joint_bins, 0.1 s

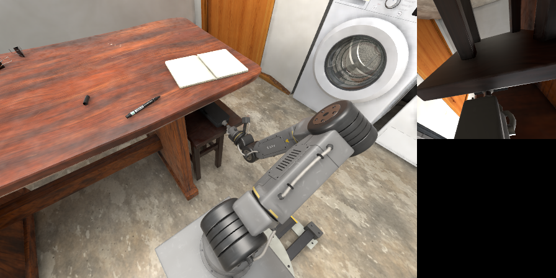R joints 94 56 39 127 112 60 -8, 451 -292 468, 100 -2 0, 2 100 0, 0. Torso joints 11. Base. Head -35 50. Camera 3 108 1062, 53 -37 -77, -57 -82 0

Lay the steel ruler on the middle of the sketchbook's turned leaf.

128 128 128 128 128 128 128 0 128 128 128 128 128 128
